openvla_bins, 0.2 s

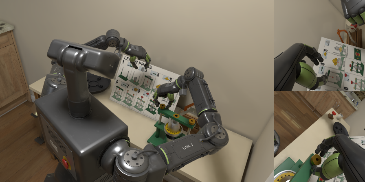R 125 68 1116, -7 78 62, -93 -28 25, 32, tips 15 23 124, 24 70 126, 6 70 125, -10 40 66, -21 39 60. L 22 -129 1208, 15 62 77, -99 14 8, 34, tips 14 -22 124, 24 -71 125, 6 -71 125, -10 -40 66, -21 -39 60. Base. Camera 977, 7 -78 -62

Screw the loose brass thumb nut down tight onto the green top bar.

127 128 128 130 113 116 81 128 128 128 128 128 128 128 128 128 128 128 128 128 128 128 127 128 129 128 128 128 91 128 128 128 128 128 128 128 128 128 128 128 128 128 128 128 128 128 128
